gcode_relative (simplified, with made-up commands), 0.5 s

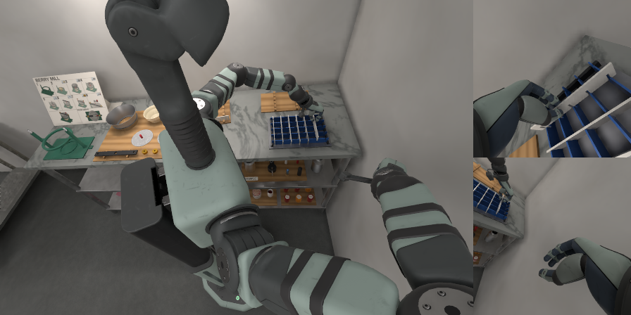R 482 -133 302, 14 9 -99, 85 49 17, 14, tips 13 26 105, 20 53 106, 5 52 106, -9 34 55. L 612 326 66, 2 1 -100, -97 25 -2, 1, tips 12 -31 104, 20 -43 105, 5 -46 105, -8 -34 53. Base. Camera 85 -301 862, 9 58 -81, 93 -34 -13

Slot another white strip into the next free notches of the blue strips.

T1 G91 G1 X0.0 Y0.0 Z0.0 A0.0 B0.0 C0.0 S14.1
T2 G91 G1 X0.6 Y-0.4 Z-11.7 A0.0 B0.0 C0.0 S0.0
